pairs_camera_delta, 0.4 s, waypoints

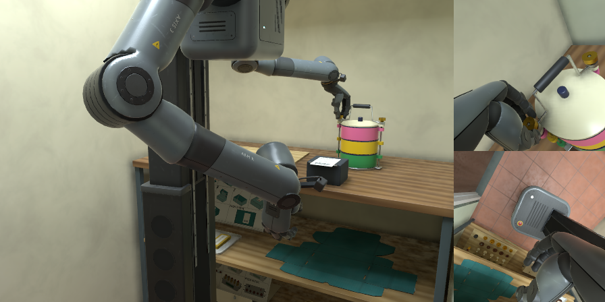R 160 162 934, 46 17 87, -37 93 1, 35, tips 17 21 124, 26 72 125, 6 73 124, -15 73 121. L 463 -146 1595, 0 98 20, -77 13 -62, 17, tips 17 -30 123, 25 -63 124, 6 -63 124, -14 -42 57. Base. Camera 1244, -1 -98 -21

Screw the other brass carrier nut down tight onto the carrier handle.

R: position x=+0 y=+0 z=+0 grip=-1 thumb thumb_x=+0 thumb_y=+0 thumb_z=+0 index index_x=+0 index_y=+0 index_z=+0 middle middle_x=+0 middle_y=+0 middle_z=+0 ring ring_x=+0 ring_y=+0 ring_z=+0 | L: position x=+2 y=+1 z=+1 rotation rx=-0.2 ry=-25.1 rz=-4.9 grip=+4 thumb thumb_x=+1 thumb_y=+3 thumb_z=+0 index index_x=+0 index_y=-2 index_z=+0 middle middle_x=+0 middle_y=-3 middle_z=+0 ring ring_x=+0 ring_y=+1 ring_z=+0 | base forward=+0 left=+0 turn_left=+0.0
